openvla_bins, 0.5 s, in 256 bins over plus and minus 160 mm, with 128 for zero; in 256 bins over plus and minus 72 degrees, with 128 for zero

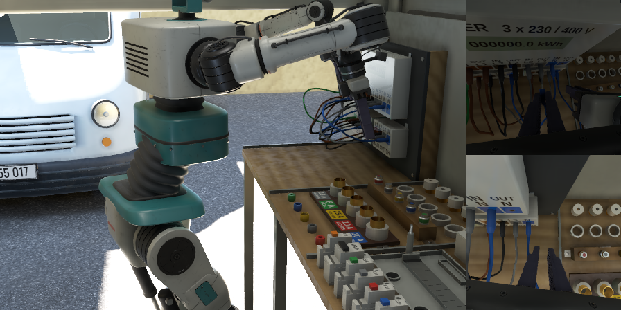R 372 -59 1571, 29 92 27, -1 29 -96, 18. L 344 -174 1657, 36 93 7, 14 2 -99, 10. Base. Camera 540, -1 -96 -29

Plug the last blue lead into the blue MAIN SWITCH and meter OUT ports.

70 171 85 129 177 144 35 155 147 87 124 129 133 1 128 128 128
